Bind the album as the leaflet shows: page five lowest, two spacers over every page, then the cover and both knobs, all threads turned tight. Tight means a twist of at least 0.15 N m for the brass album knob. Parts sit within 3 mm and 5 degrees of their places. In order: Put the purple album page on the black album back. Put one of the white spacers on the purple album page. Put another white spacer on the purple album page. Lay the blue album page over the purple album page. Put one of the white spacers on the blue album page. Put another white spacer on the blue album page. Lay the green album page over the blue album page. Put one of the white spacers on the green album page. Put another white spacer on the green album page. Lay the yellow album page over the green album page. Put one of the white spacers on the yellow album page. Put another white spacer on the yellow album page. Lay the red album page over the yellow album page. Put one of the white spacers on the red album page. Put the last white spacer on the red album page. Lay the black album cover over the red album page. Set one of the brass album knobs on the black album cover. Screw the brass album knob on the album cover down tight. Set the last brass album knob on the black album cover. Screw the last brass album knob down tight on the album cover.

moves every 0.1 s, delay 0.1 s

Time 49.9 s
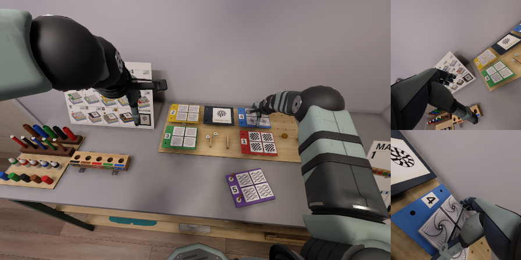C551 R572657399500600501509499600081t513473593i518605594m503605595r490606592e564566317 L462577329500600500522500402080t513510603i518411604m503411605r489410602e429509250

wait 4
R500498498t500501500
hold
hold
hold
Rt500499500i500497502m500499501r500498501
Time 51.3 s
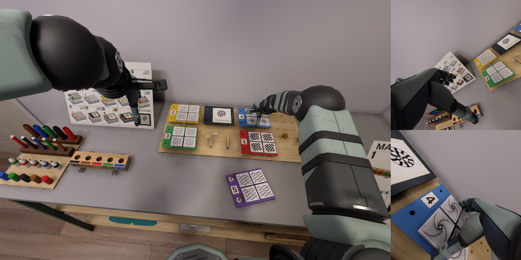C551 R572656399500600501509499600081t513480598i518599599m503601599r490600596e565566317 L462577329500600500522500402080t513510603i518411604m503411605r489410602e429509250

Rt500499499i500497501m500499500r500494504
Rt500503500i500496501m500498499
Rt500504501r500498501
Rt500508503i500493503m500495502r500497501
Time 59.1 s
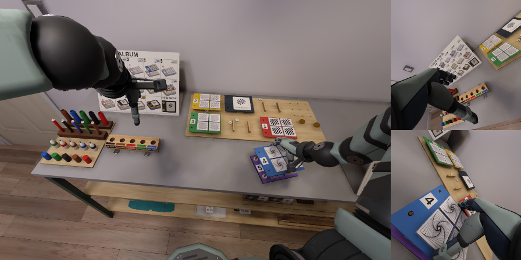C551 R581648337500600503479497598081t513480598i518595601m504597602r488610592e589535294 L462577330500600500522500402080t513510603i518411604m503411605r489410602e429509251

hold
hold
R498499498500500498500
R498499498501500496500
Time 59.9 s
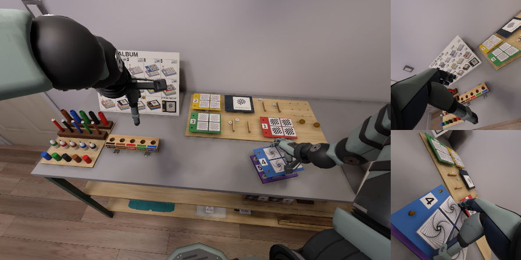C551 R581649337503600503478497598081t513480598i518595601m504597602r488610592e588536295 L462577330500600500522500402080t513510603i518411604m503411605r489410602e429509251

hold
R499500499
hold
hold
R499505498
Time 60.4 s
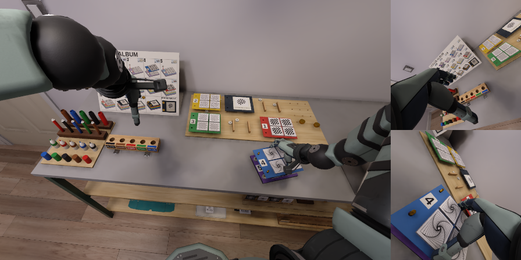C551 R581650337503600503478497598081t513480598i518595601m504597602r488610592e588536296 L462577330500600500522500402080t513510603i518411604m503411605r489410602e429509251

R500512498
R500515499
R499514499r499504497
R499511499
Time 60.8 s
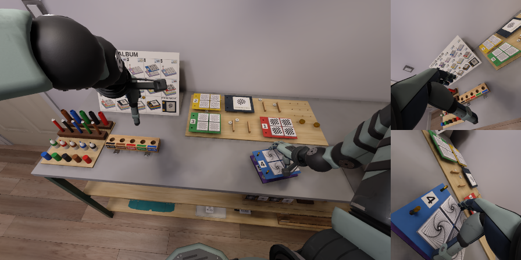C551 R581656337503600503479498598081t513480598i518595601m504595602r488610592e590542298 L462577330500600500522500402080t513510603i518411604m503411605r489410602e429509251

R499507499
hold
hold
hold
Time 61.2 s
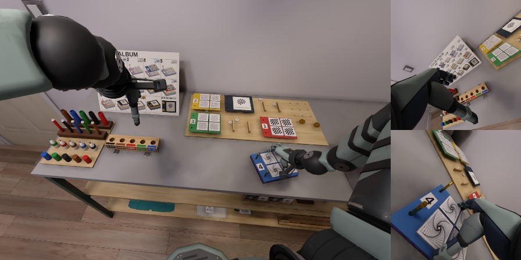C551 R581659337503600503478497598081t513480598i518595601m503595602r487614589e591544299 L462577330500600500522500402080t513510603i518411604m503411605r489410602e429509251

R500499499t500504502i500497501m500499500
Rt501500500i501500500m500500501
Rt500499500i500501500m500501500
Rt499499499i500501499m500501499r500501499
Rt498499499m500501498r500502498
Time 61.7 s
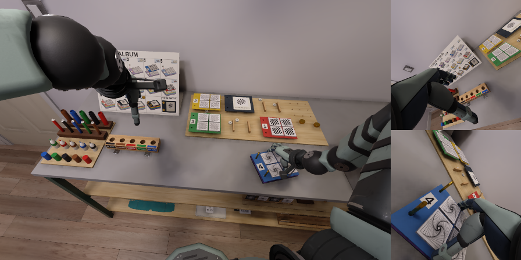C551 R581659337503600503478497598081t513479598i518596600m503596602r487614589e591544299 L462577330500600500522500402080t513510603i518411604m503411605r489410602e429509251

Rt500498498i500502498m500502498
Rt501495496i500506496m500506496r500503496
Ri500508495m500508495r501498500
Rr502495503
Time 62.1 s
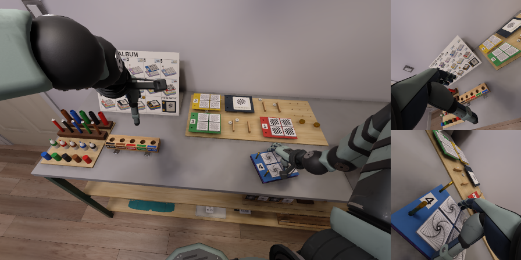C551 R581659337503600503478497598081t513475594i518600597m503600599r487616586e591544299 L462577330500600500522500402080t513510603i518411604m503411605r489410602e429509251

Rt499500500r502492505
Rt500500501r501493504
hold
Rr500498501
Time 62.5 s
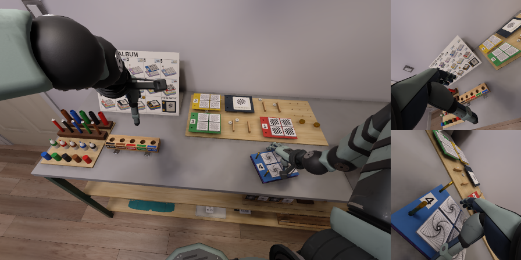C551 R581659337503600503478497598081t513474594i518605595m503605596r489607591e591544299 L462577330500600500522500402080t513510603i518411604m503411605r489410602e429509251

Rr500499501
Rr500499501
hold
hold
R499500499
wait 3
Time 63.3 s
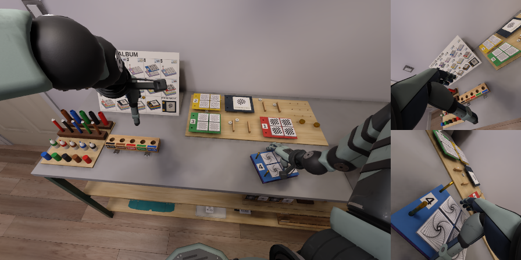C551 R581659337503600503478497598081t513474594i518605595m503605596r489606592e591544299 L462577330500600500522500402080t513510603i518411604m503411605r489410602e429509251

R499485499
R499471499
R499464499
R499465499
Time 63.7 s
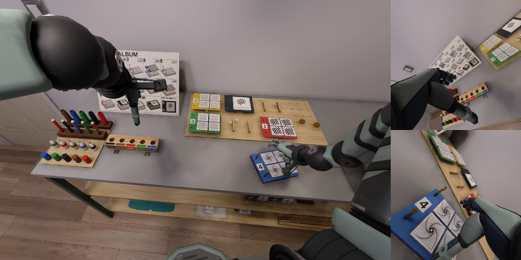C551 R581649337503600503479497598081t513474594i518605595m503605596r489606592e588535295 L462577329500600500522500402080t513510603i518411604m503411605r489410602e429509251

R499478499
hold
hold
hold
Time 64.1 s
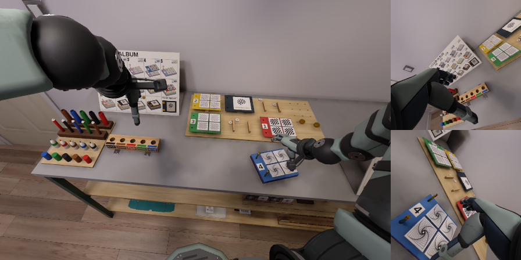C551 R581643337503600503479498598081t513474594i518605595m503605596r489606592e585530293 L462577330500600500522500402080t513510603i518411604m503411605r489410602e429509251

hold
hold
hold
R499498499
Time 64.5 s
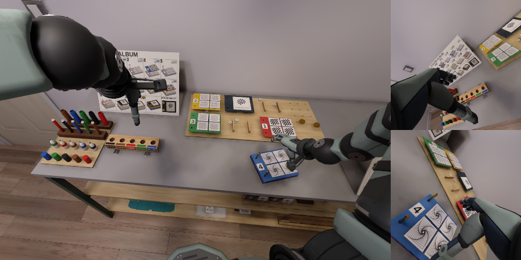C551 R581643337503600503479497598081t513474594i518605595m503605596r489606592e585530293 L462577330500600500522500402080t513510603i518411604m503411605r489410602e429509251

R499499499
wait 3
Rt500501500i499499500m500499500
Rt500503502i498496503m500487503r500493503
Rt502508506i496491507m500453497r500465506
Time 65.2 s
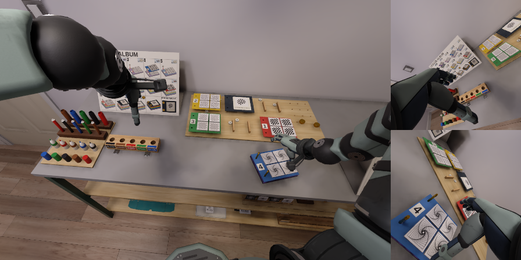C551 R581643337503600503478497598081t513474594i518604595m503604596r489605593e585530293 L462577330500600500522500402080t513510603i518411604m503411605r489410602e429509251

Rt502512507i496487508m501440480r501435485
Rt501512506i497488506m502452468r502441465
Rr501468460
Rt500504502r500492478
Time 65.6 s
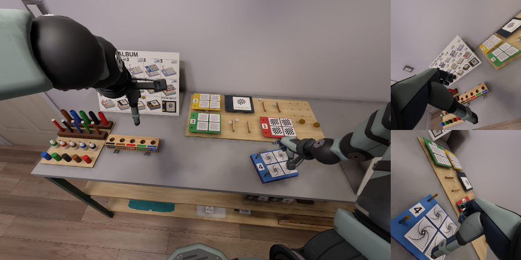C551 R581643337503600503479497598066t514487602i513590604m505540573r490537571e585530293 L462577330500600500522500402080t513510603i518411604m503411605r489410602e429509251

Rt498502501m500498494r501499494
Rm500499495r500500496
hold
R496500505500499500500t500503501i500496501r500500498
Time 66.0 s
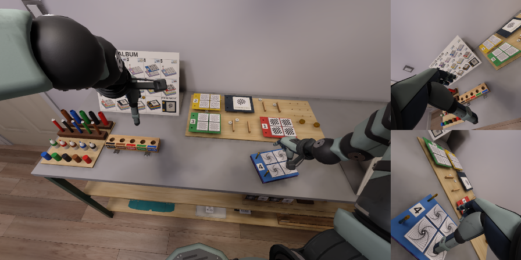C551 R581643337503600503479497598060t513489603i513588604m505537564r491534557e585530293 L462577330500600500522500402080t513510603i518411604m503411605r489410602e429509251

R490502517500498500500t500507501i500493500
R485504529500497500500t500509499i500491495
R481506538500496501500t500510494i500491490
R478507543501496501500t500510489i500491487
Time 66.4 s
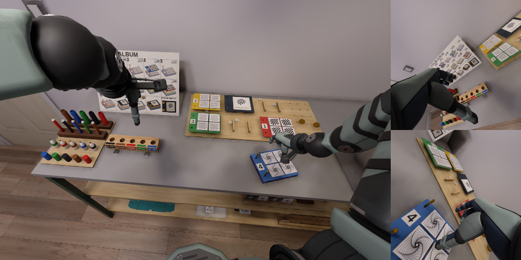C551 R575645350502600503474498597043t513500603i513575600m505536563r491534556e580534299 L462577330500600500522500402080t513510603i518411604m503411605r489410602e429509251

R477507544501496501500t500510488i500491491
R477507546501495501500t500510492i500491496
R477507546501494501500t500510496i500497499
R477507546501494501500t500503499i500496500
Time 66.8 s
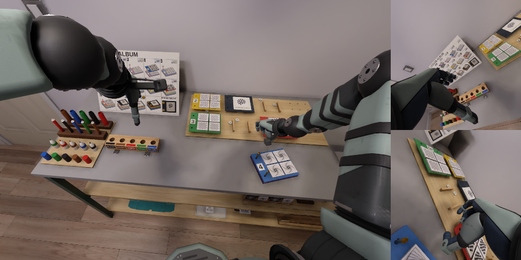C551 R566648368501600504468496595027t513511592i513565592m505536563r491534556e573544308 L462577329500600500522500402080t513510603i518411604m503411605r489410602e429509251

R477507546502495501500t500503499i500496499
R477507544502495501500t500503500
R479506541501496501500i500498500
R482504535501497501500t500499500i500498500m500500499r500500499
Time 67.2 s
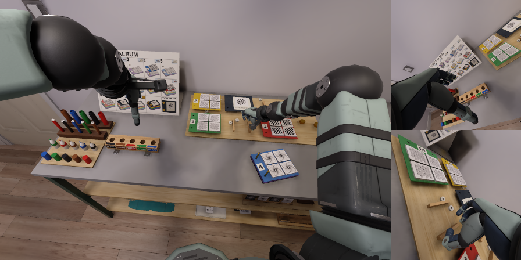C551 R555652388499600505460495592020t513516591i514562591m505536563r491534556e566557315 L462577329500600500522500402080t513510603i518411604m503411605r489410602e429509250

R486503527501497500500t500502499i500496499m500500497r500500497
R491501517501498500500t501501500i500501500m500501500r501500500
Rt500501500i500499500m500500501r500500501
Ri500502501
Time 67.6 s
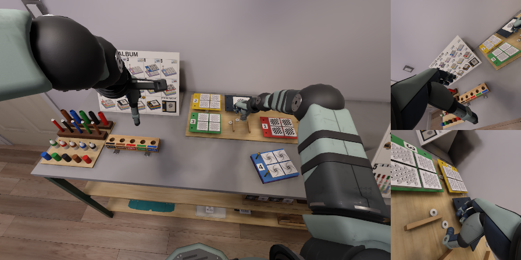C552 R550654398498600505457494590018t514518591i514560591m505537562r492534555e564566317 L462577329500600500522500402080t513510603i518411604m503411605r489410602e430509250

R500498499
R500499499
hold
hold
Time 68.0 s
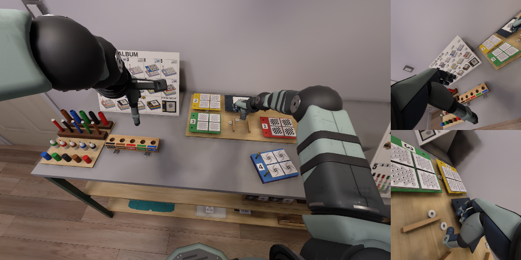C551 R550654399498600506458494590019t513517591i514561592m505536562r491534555e564566317 L462576329500600500522500402080t513510603i518411604m503411605r489410602e429509250

hold
hold
hold
R502508498
R503517498501500501500
